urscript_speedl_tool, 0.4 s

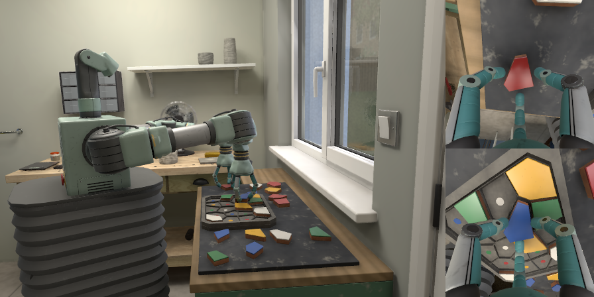R 64 393 1232, 0 100 0, 58 0 -82, 43, tips 0 -30 146, 25 15 146, -26 15 146. L 6 416 1506, 0 100 0, 70 0 -72, 57, tips 0 36 147, 31 -18 147, -32 -18 147. Base. Camera 456, -1 16 99, 100 4 0

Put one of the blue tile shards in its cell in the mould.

speedl(in_tool([0.000, -0.001, 0.005, 0.00, 0.00, 0.00]), a=5) # right
rq_move(204) # right
set_thumb([0.000, 0.000, 0.000]) # right
set_index([0.000, 0.000, 0.000]) # right
set_middle([0.000, 0.000, 0.000]) # right
speedl(in_tool([0.000, 0.000, 0.009, 0.00, 0.00, 0.00]), a=5) # left
rq_move(152) # left
set_thumb([0.000, 0.000, 0.000]) # left
set_index([0.000, 0.000, 0.000]) # left
set_middle([0.000, 0.000, 0.000]) # left
set_base([0.000, 0.000, 0.000])
